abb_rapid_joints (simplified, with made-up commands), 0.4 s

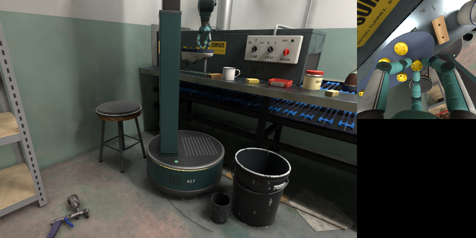R joints -79 -3 101 -12 -60 -160, 163 340 884, -1 0 -100, -47 -89 1, 26, tips 0 -21 152, 19 11 152, -18 11 153. Torso joints 823. Base. Camera -197 -1219 910, 11 93 -35, 99 -11 3
MoveAbsJ [-79.5,-2.7,100.5,-12.5,-60.0,-160.2], v10, fine, tool0;
g_MoveTo 26.1;
Set_thumb [0.0,-21.1,152.5];
Set_index [18.9,10.9,152.5];
Set_middle [-18.3,10.6,152.6];
Set_torso [822.9];
Set_base [0.0,0.0,0.0];

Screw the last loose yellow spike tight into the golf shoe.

MoveAbsJ [-83.2,-1.1,98.6,-25.4,-66.6,-138.2], v150, fine, tool0;
g_MoveTo 7.6;
Set_thumb [0.0,-13.5,149.7];
Set_index [8.8,5.2,147.9];
Set_middle [-7.6,3.9,148.0];
Set_base [0.3,0.0,0.0];
